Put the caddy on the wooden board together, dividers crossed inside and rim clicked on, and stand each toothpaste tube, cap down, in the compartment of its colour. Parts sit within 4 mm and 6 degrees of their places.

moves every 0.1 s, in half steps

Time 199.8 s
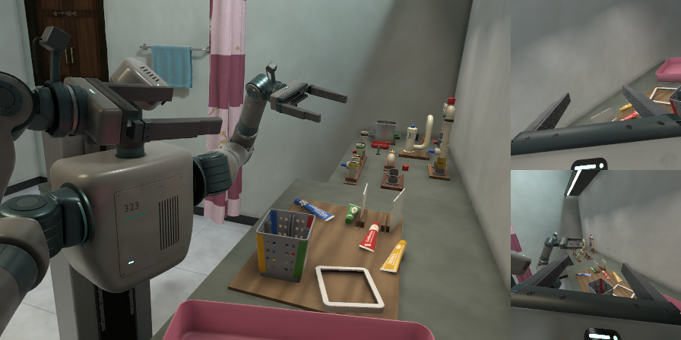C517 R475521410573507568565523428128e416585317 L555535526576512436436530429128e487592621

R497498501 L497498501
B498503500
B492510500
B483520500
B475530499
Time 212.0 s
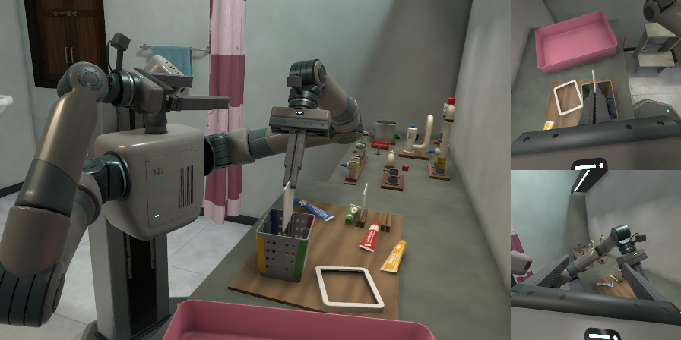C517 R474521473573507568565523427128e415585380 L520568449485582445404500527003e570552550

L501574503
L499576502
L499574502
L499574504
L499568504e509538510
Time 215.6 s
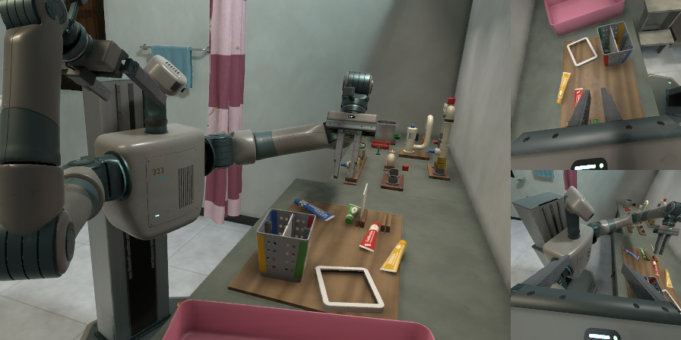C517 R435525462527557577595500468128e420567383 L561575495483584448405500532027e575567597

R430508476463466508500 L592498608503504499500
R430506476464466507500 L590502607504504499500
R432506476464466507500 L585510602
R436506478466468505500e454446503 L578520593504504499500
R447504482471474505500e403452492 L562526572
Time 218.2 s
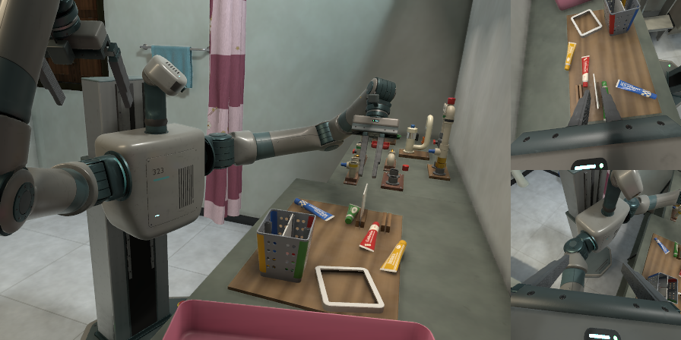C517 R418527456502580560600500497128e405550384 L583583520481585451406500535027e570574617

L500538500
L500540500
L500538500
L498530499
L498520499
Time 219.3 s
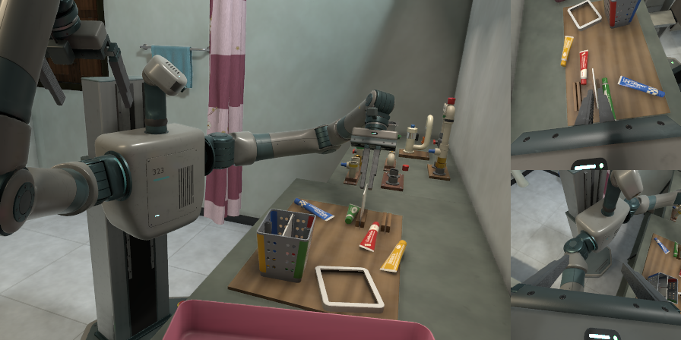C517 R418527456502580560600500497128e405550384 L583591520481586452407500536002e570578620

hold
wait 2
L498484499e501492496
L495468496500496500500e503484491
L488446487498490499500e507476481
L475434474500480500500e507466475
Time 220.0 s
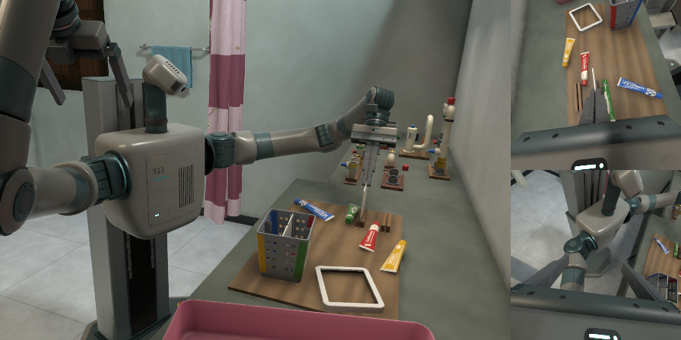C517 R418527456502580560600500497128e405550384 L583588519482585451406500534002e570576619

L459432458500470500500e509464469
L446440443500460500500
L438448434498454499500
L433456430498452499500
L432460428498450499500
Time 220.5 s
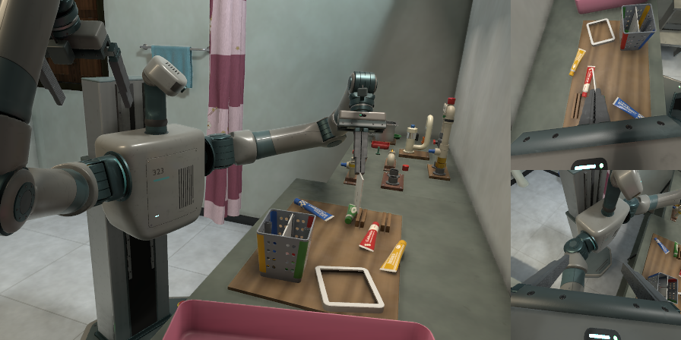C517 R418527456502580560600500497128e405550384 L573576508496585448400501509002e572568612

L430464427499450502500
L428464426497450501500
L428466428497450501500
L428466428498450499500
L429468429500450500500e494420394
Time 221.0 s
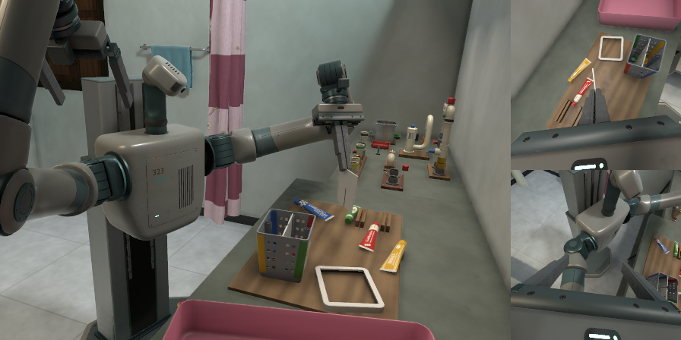C517 R418527456502580560600500497128e405550384 L559570494514585450403500474002e574557595

L429468429500450500500
L429470431498450499500
L427470430498450499500
L427472430497450501500e453404384
L427472430497450501500e438394392
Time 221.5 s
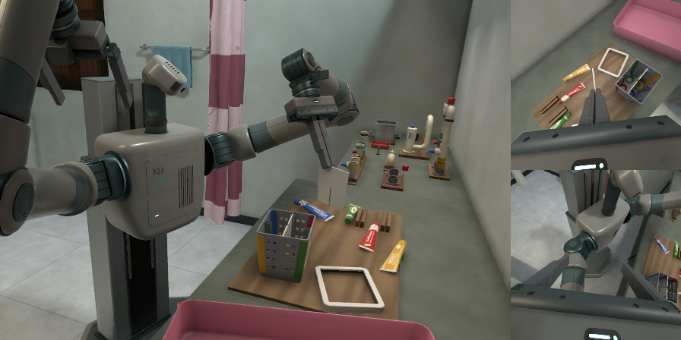C517 R418527456502580560600500497128e405550384 L545564479530585457418500443002e569539572

L426472432498450499500e423384399
L426474434498450499500e411386401
L426476432498450499500e405398397
L426478432500450500500e393402399
L428480433500452500500e389416400
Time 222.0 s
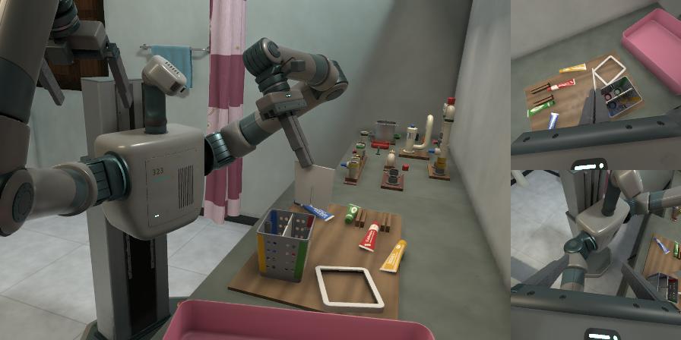C517 R418527456502580560600500497128e405550384 L530559464543585471443500418002e551517551

L429488437498452499500e385428403
L431496442498456499500e386438414
L444508453498464499500e406456429
L461514467498474499500
L479516482498484499500
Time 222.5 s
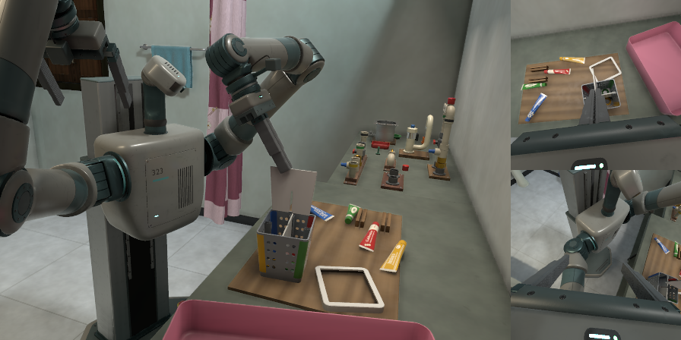C517 R418527455502580560600500497128e405550384 L518559453550585484469501405002e530504535

hold
hold
hold
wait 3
L501500504
hold
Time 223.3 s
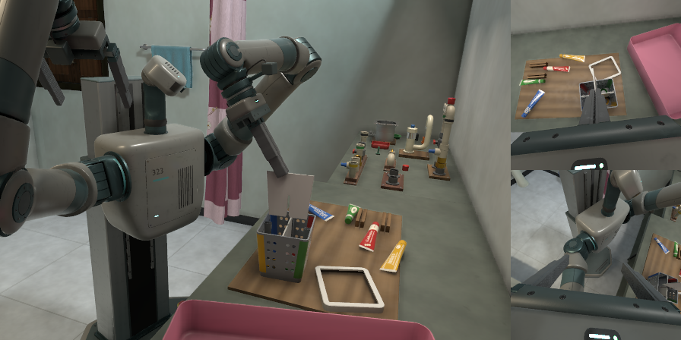C517 R418527456502580560600500497128e405550384 L516561452551585486472500404002e529504533

hold
L501498504
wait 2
L501504504499498502500
L501514503
L501534503
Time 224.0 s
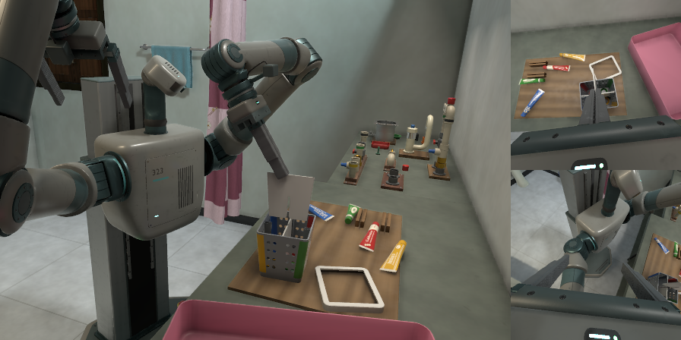C517 R418527456502580560600500497128e405550384 L517562452550585486473500404002e529505533

L501552503
L499566502
L499570504
L499564504
L499552504
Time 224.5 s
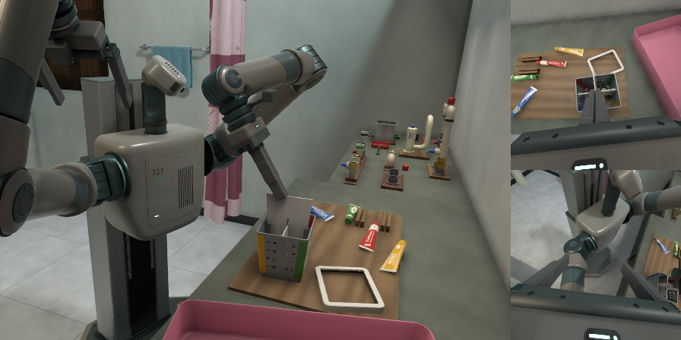C517 R418527455502580560600500497128e405550384 L517575452550585486473500404002e532509530

L499538504
L499528502
L499518502
L499512502
hold
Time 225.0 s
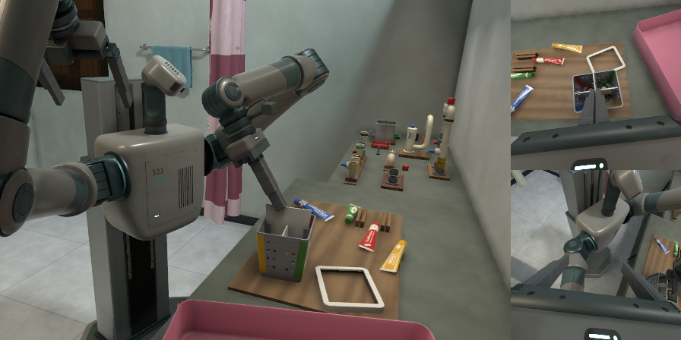C517 R418527456502580560600500497128e405550384 L517580452550585486473500404002e534511529

hold
L501500504
hold
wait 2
L499506502
L499514502
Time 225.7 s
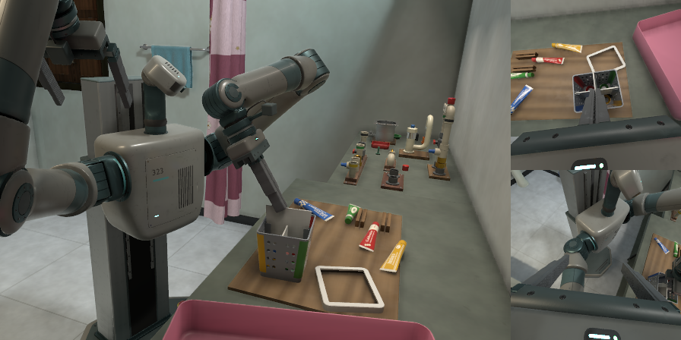C517 R418527456502580560600500497128e405550384 L517581452550585486473500404002e534511529

L499530502
L499540502
L499542504
L499538504
L499526504
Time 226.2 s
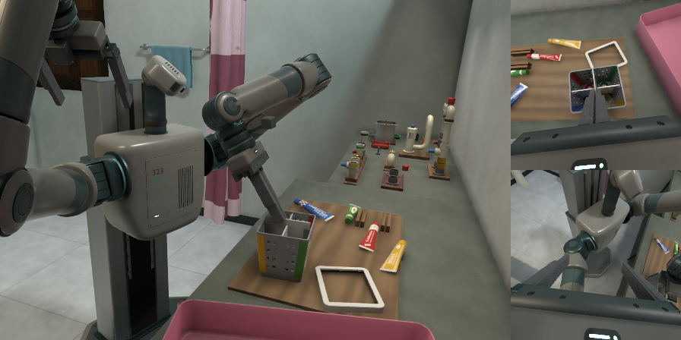C517 R418527455502580560600500497128e405550384 L517588452550585486473500404002e535514526

L499516502
L499508502
hold
hold
hold
L501498504500500500513
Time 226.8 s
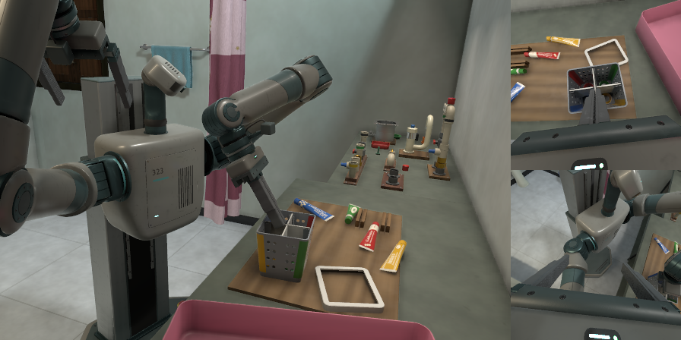C517 R418527456502580560600500497128e405550384 L517590452550585486473500404002e536515526

hold
hold
L499498502
hold
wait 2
R515498501e494498500 L501484504
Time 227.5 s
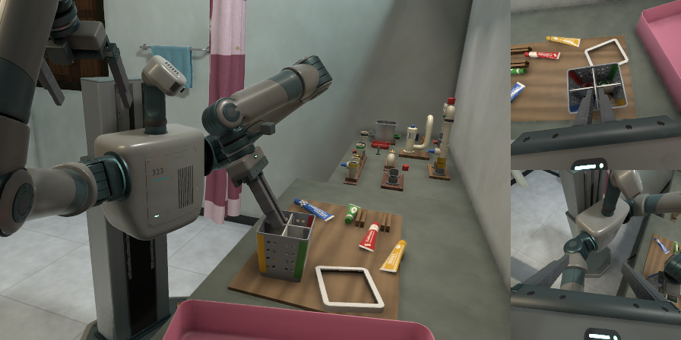C517 R418527456502580560600500497128e405550384 L517591452550585486473500404015e536515526

R533496497e492498499 L500464506
R565496491e491492501 L499432516
R594496486e496484505 L494410530500502500500
R617500481e508482507 L491404545500508500500
R632502480e522480510 L489412557498516499500
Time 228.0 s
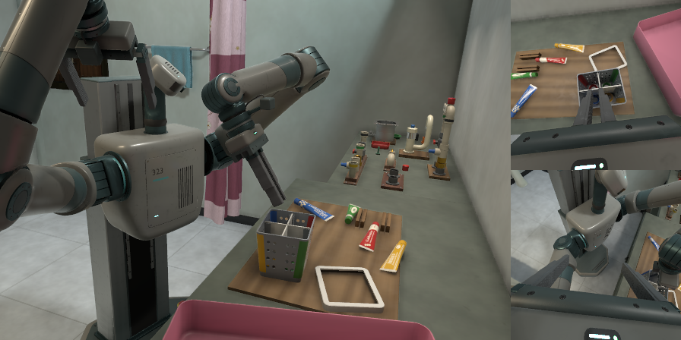C517 R434527453501580560600500497128e405547385 L516576456550585485471500404015e535510532

R639504478e536478512 L487434563498528499500
R641506477498500499500e543474515 L484454564498538499500
R641510477e551476518 L484468564498546499500
R641512477e557476520 L483474562498550499500
R641516477e562478522 L483478562498550499500
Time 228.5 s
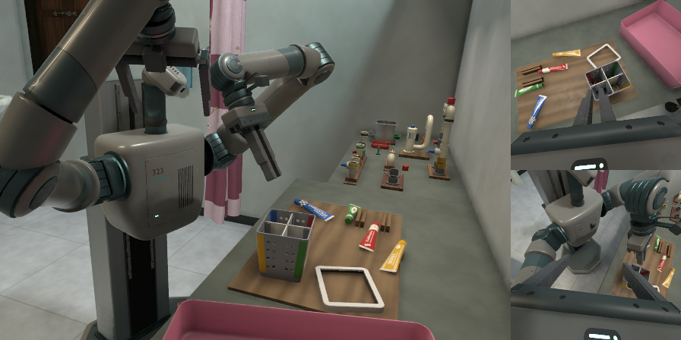C517 R462528447501580560600501498128e413542388 L513568469544585470445498416015e541507548

R641518477e567478526 L481478561498550499500
R641522477e573482527 L482480564496550499500
R639526476e574482530 L480478563496550499500
R639530478e577484533 L482478564496550499500
R639534478e580484538 L480478563498550499500
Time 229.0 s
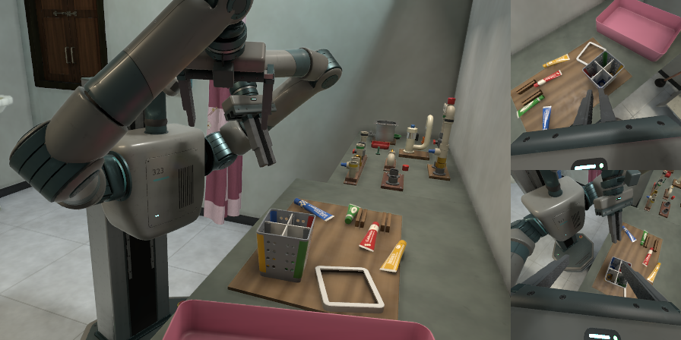C517 R490533442501580560600501498128e427538393 L509564481531583454420497440015e550511566

R637538478e585488542 L480478565498550499500
R634544479e588490545 L478478564498550499500
R632550478e589496548 L478478564498550499500
R628558479e590500550 L478480564498550499500
R625564480e595506554 L478478564496552499500
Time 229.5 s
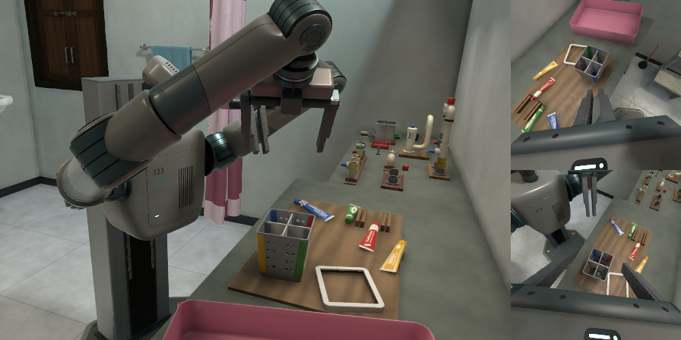C517 R517543437501580560600501498128e444536402 L505560494514582445404498472015e558520582

R621572481498500499500e597512561 L477480566496552499500
R615582481e593520562 L477478566496552499500
R608590482 L477478566498550499500
R597600483 L477478566499550497500
R587608486 L475478565499550497500
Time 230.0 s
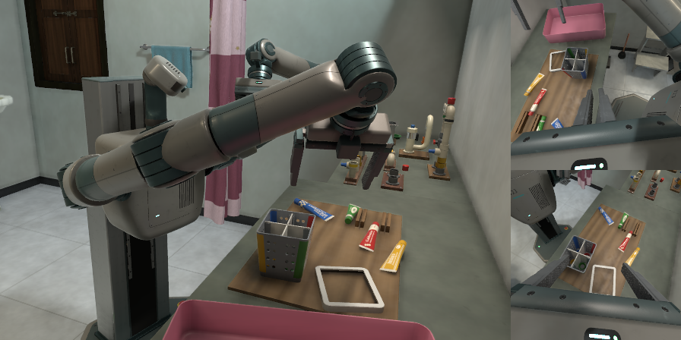C517 R539560433500580560600501498128e463540414 L501555507495581441400499507015e564532596

R574618488 L475478565498550499500
R561626489 L476480562498546499500
R543630492 L480484550498538499500e510538533
R530628493496500499500 L485488537498528499500
R517610495
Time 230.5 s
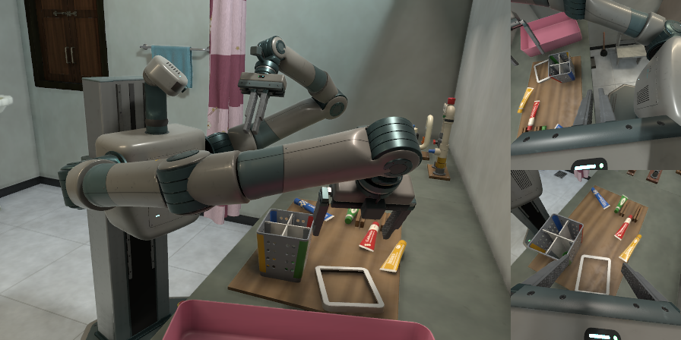C517 R550586432500581559600501498128e472554417 L497552518479580443406500534015e566540604

R508588496
R502556501
R500530500
hold
hold
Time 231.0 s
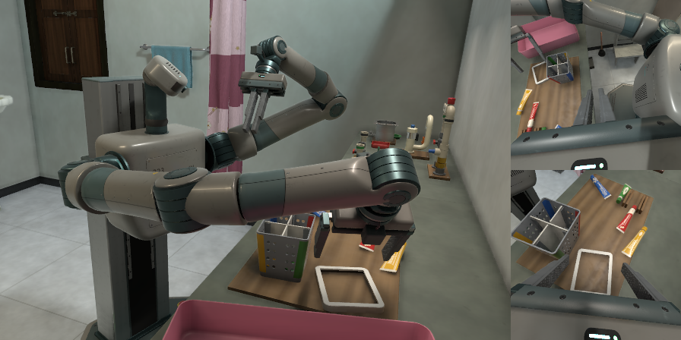C517 R551596431501581558600500498128e471560413 L497552518478580444407500536015e566541604

R496500501
hold
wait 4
R496498501 L494498498
hold
hold
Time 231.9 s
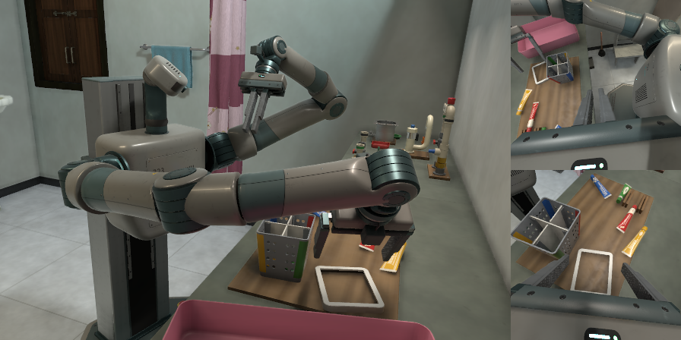C517 R551596431501581558600500498128e470561413 L497552518478580444407500536015e566541604

hold
hold
R496514501
R496532501503500499500 L496498499
R494556498
R495570496
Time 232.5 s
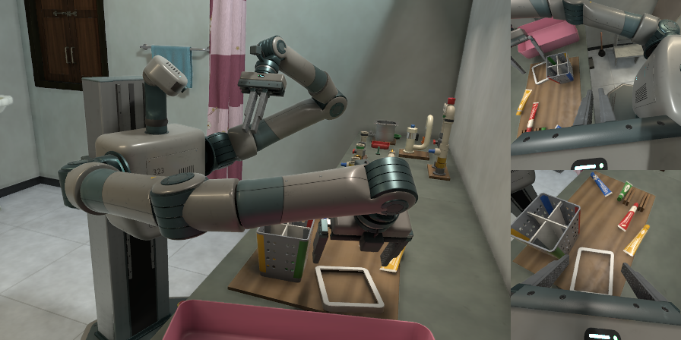C517 R551600431501581559600500498128e469564411 L497552518478580444407500536015e566540604

R495570496
R496562499e491532489
R496546501
R496532501
R496518499
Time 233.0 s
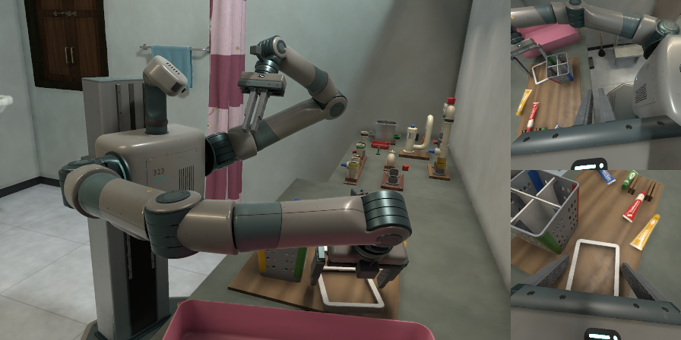C517 R551612431501580559600500499128e467570408 L497552518478580444407500536015e566540604

hold
hold
R497498501500500500460
R497498501500500500460
R497498501500500500460
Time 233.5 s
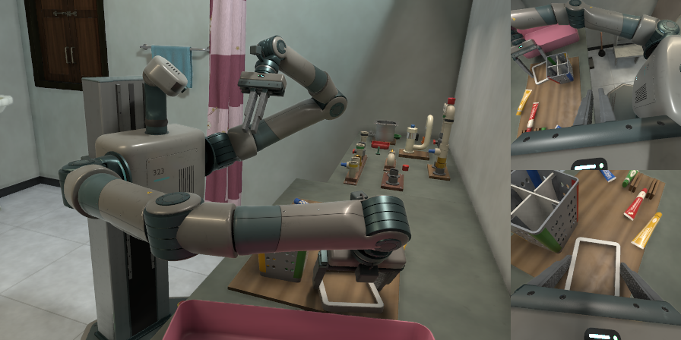C517 R551613431501581559600500498117e467570408 L497552518478580444407500536015e566540604

R497498501501500498490
R497498501501500498490
R496498499500500500490
hold
hold
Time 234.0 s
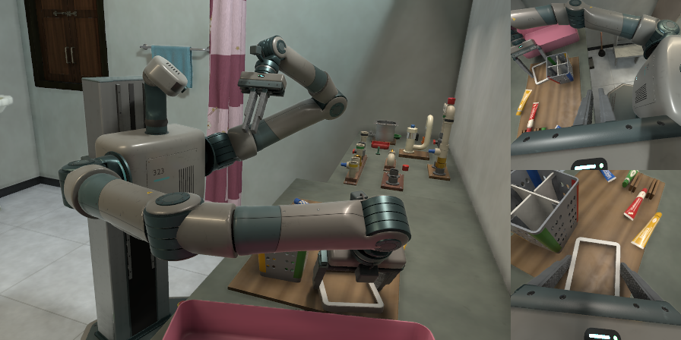C517 R551613431501581559600500498117e467570408 L497552518478580444407500536015e566540604

R497498501
hold
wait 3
R496484501
R496464499
R496430499
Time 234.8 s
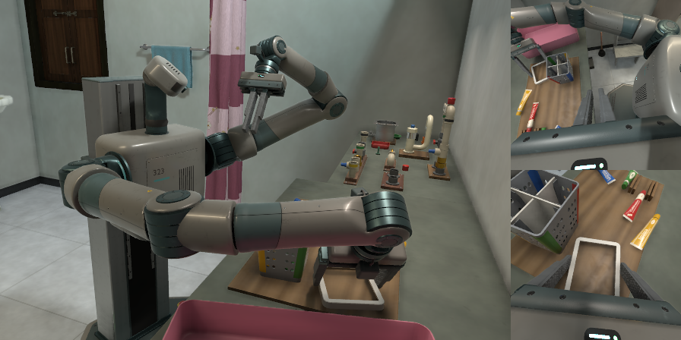C517 R551610431501580559600500498117e467569408 L497552518478580444407500536015e566540604

R496400501
R495378502500502500500
R494364504500504500500
R489358507500508500500
R483358511501512498500
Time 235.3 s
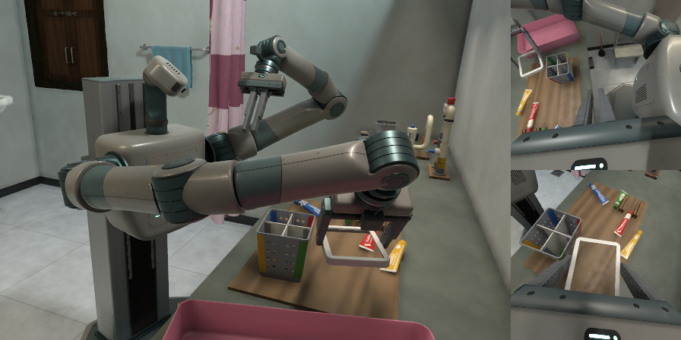C517 R550586431503581559600500495117e470556414 L497552518478580444407500536015e566540604

R469364521500514500500
R456374529501516498500
R437396542500516500500
R420422553500516500500e404464435
R408458563502514501500e391486424
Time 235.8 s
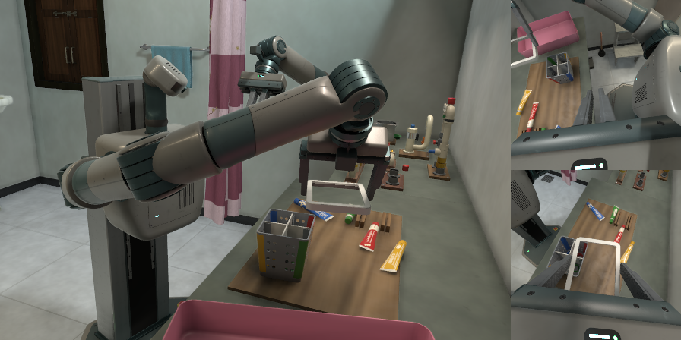C517 R540564438510581557599499484117e459544409 L497552518478580444407500536015e566540604

R400492569502514501500e388504421
R400530569503514499500e392522422
R408556563504514501500e399534431
R425568550504512501500
R448566535504508501500
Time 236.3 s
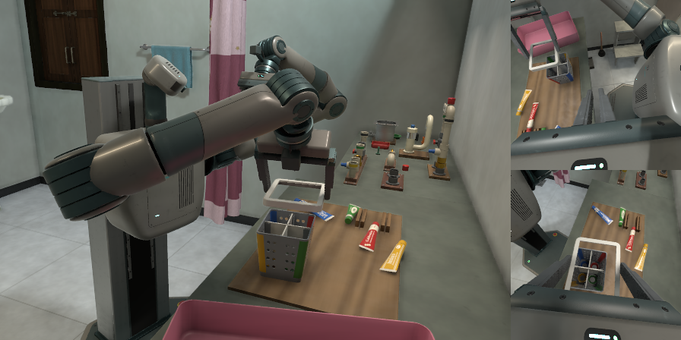C517 R523571450515581557597499475117e437547394 L497552518478580444407500536015e566540604

R469550521502504501500
R486532510
hold
hold
hold
hold
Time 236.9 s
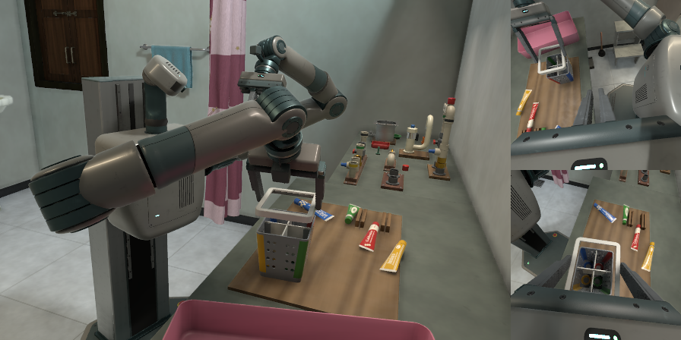C517 R521576452516581557596500473117e433550391 L497552518478580444407500536015e566540604

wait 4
R499506502
R499516502
R499534504498502499500
R499548502
R499552502
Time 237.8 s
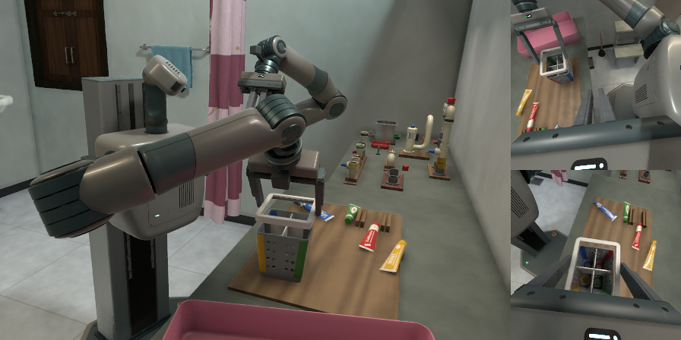C517 R521581453516581556596500473117e433553390 L497552518478580444407500536015e566540604

R497546501500500500500
R497534501
R497522501
hold
R497504501
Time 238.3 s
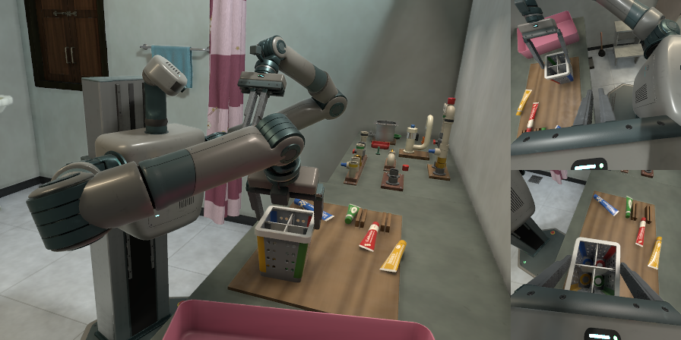C517 R521588453516581557596500473117e432557389 L497552518478580444407500536015e566540604

hold
hold
hold
R498506499
R498512499
R498522499
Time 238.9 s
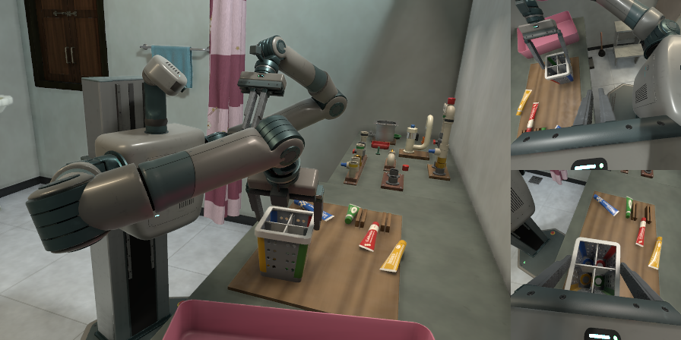C517 R521588453516580557596500473117e432557388 L497552518478580444407500536015e566540604

R498532499
R498538499
R498542499
hold
R498544499
hold
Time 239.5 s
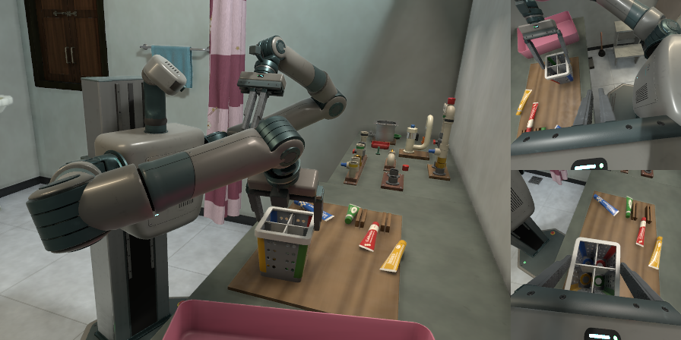C517 R521589453516580557596500473117e433558388 L496552518478580444407500536015e566541604

hold
R498538499
R497530501e499508497
R497518501e498500499
R497506501e499494502
R497498501
R497492501
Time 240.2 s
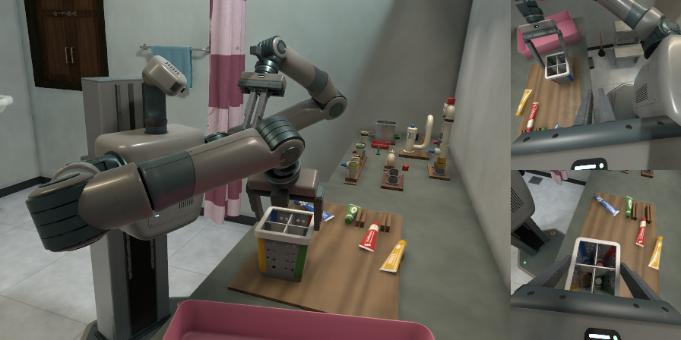C517 R521589453516580557596500473117e432557389 L497552518478580444407500536015e566541604

hold
hold
R497492501
hold
L497500501
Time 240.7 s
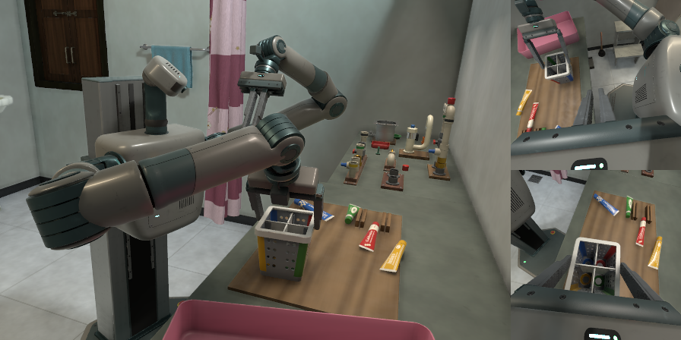C517 R521588453516581556596500473117e432556389 L497552518478580444407500536015e566540604

hold
R497498501
R497502501
R497504501500500500511
R498504499
hold
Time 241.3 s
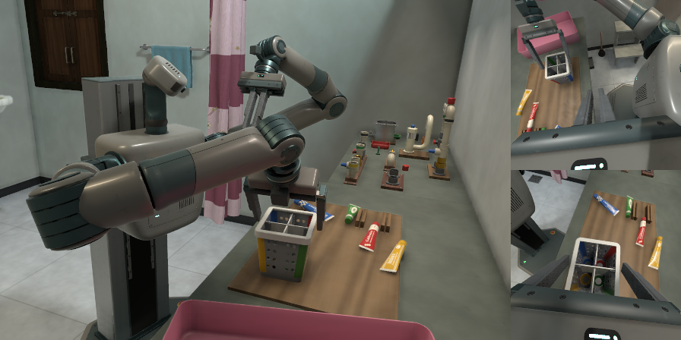C517 R521588453516581556596500473128e432556389 L497552518478580444407500536015e566540604

hold
hold
hold
R497486501
R503472503
R519454511501502498500
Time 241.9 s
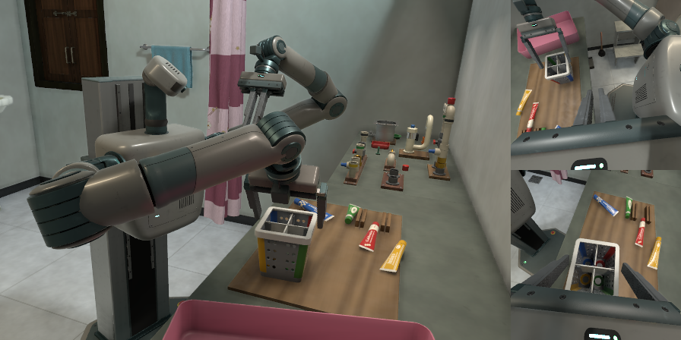C517 R521586453516581556596500473128e433556389 L497552518478580444407500536015e566541604

R541444521503504499460
R571452533503506499460
R597470544504508499460
R615490553504510499463e595488556
R622504557505512498500e598496559
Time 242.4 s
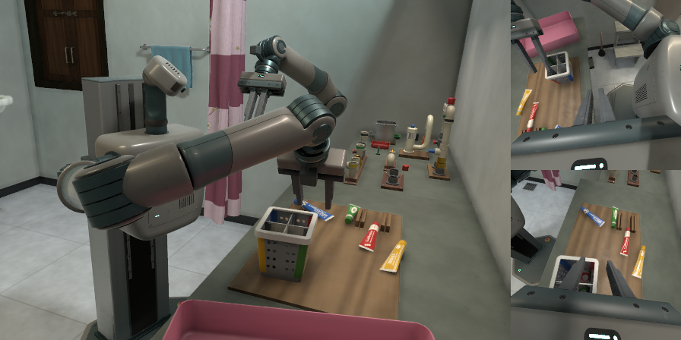C517 R538580460519579558595501469051e446551397 L497552518478580444407500536015e566540604

R624514558505512498500e597502563
R624522558504512495500
R625532556506512496500
R619542554506512496500
R608556548506512496500
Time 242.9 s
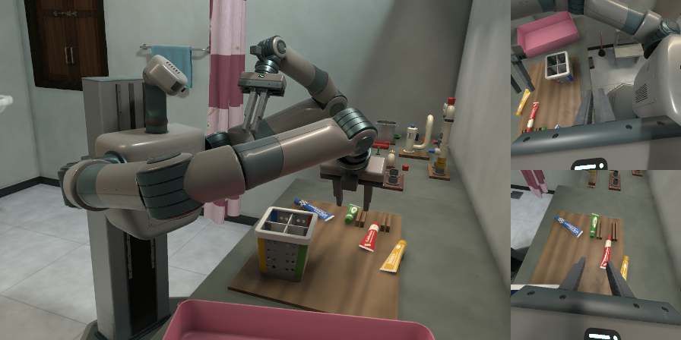C517 R563585472524577559592501461051e465553410 L497552518478580444407500536015e566540604

R593566543503512497500
R568568530503510497500
R544560520
R522542510
R508524503
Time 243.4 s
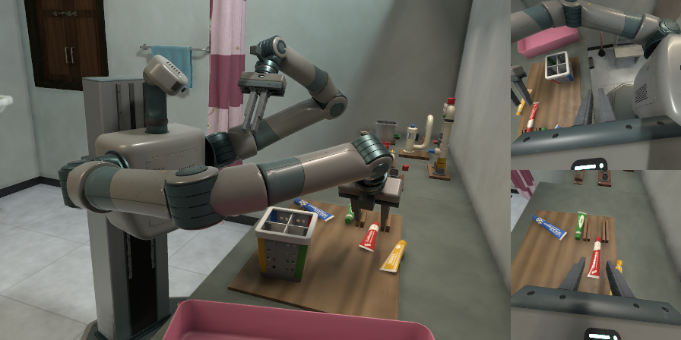C517 R575597477528576559590501457051e474561417 L497552518478580444407500536015e566540604

R499510502501502498500
hold
hold
R498498499
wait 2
R498510499
